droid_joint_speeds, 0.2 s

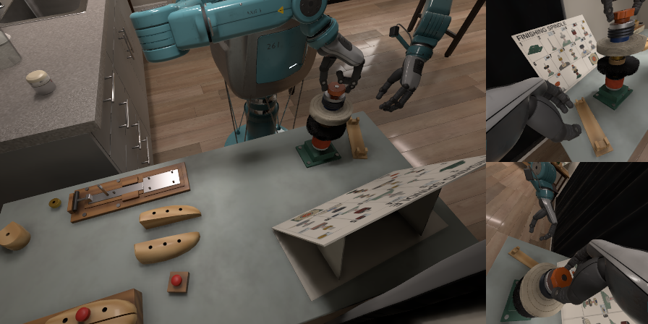R joints 121 38 -90 114 92 -60 26, 483 -50 261, 0 0 -100, 60 80 0, 23, tips 16 20 125, 15 74 126, 7 43 75. L joints 102 66 -99 119 89 -37 35, 481 161 131, -20 -41 -89, -90 44 0, 33, tips 15 -23 124, 23 -71 125, 7 -71 125. Torso joints 209. Base. Camera 865 -467 661, -56 22 -80, 43 90 -5

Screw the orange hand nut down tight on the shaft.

[0.02, 0.00, -0.01, 0.03, -0.06, -0.01, 0.13, 0.93, 0.003, 0.040, -0.012, 0.008, -0.054, -0.010, 0.000, 0.000, -0.014, 0.00, 0.00, 0.00, 0.00, 0.00, 0.00, 0.00, 0.65, 0.000, 0.000, 0.000, 0.000, 0.000, 0.000, 0.000, 0.000, 0.000, 0.000, 0.000, 0.000, 0.00]
